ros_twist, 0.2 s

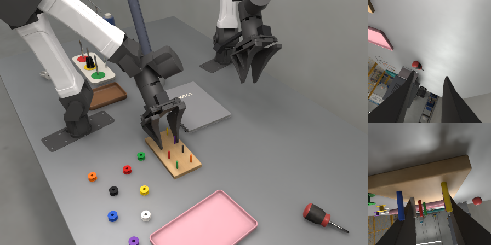R 289 -163 25, 74 -13 -66, 18 98 2, 44. L 336 83 139, 61 -37 -70, 26 93 -26, 40. Camera 790 -563 616, -57 52 -63, 67 74 0

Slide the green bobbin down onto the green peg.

right_twist: {linear: {x: 0.000, y: 0.000, z: 0.000}, angular: {x: -0.02, y: 0.00, z: 0.02}}
right_gripper: {position: 0.034}
left_twist: {linear: {x: 0.000, y: 0.000, z: 0.000}, angular: {x: 0.00, y: 0.00, z: 0.00}}
left_gripper: {position: 0.040}
